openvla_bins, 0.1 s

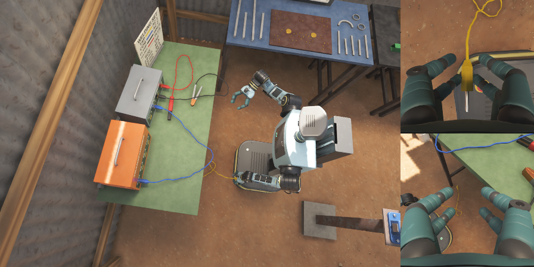R 226 -181 1408, -62 69 38, -67 -71 20, 40, tips 19 -28 131, 19 28 131, -19 28 131, -19 -28 131. L 295 367 1844, -26 25 93, 21 -93 30, 32, tips 19 24 131, 19 -24 131, -19 -15 130, -19 15 130. Base. Camera 2204, 5 -31 -95

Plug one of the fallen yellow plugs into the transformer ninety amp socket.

128 128 128 128 128 128 91 128 128 128 128 128 128 128 128 128 128 128 128 119 127 113 129 123 132 74 128 128 128 128 128 128 128 128 128 128 128 128 128 128 128
